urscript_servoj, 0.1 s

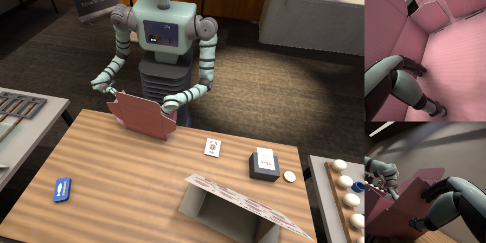R joints -13 14 10 100 140 -82 -59, 336 -202 878, 34 81 -47, 43 31 85, 44, tips 13 11 104, 18 67 106, 3 68 105. L joints 22 12 -28 95 52 -78 5, 442 35 794, 2 -1 -100, -62 79 -2, 74, tips 13 4 104, 18 -82 105, 4 -82 105. Torso joints 291. Base. Camera 1068 286 1689, -62 -9 -78, -19 98 4
servoj([-0.2198, 0.2514, 0.1763, 1.7514, 2.4510, -1.4344, -1.0349]) # right
rq_move(117) # right
set_thumb([0.013, 0.011, 0.104]) # right
set_index([0.018, 0.067, 0.106]) # right
set_middle([0.003, 0.068, 0.105]) # right
servoj([0.3778, 0.2125, -0.4914, 1.6567, 0.9068, -1.3699, 0.0865]) # left
rq_move(21) # left
set_thumb([0.013, 0.004, 0.104]) # left
set_index([0.018, -0.082, 0.105]) # left
set_middle([0.004, -0.082, 0.105]) # left
set_torso([0.291])
set_base([0.000, 0.000, 0.0000])

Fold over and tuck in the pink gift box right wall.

servoj([-0.1814, 0.2600, 0.1486, 1.7990, 2.3951, -1.4618, -1.0781]) # right
rq_move(114) # right
set_index([0.018, 0.068, 0.106]) # right
servoj([0.3815, 0.2111, -0.4954, 1.6370, 0.9110, -1.3705, 0.0804]) # left
set_thumb([0.012, 0.004, 0.105]) # left
set_index([0.017, -0.082, 0.105]) # left
set_middle([0.004, -0.083, 0.106]) # left
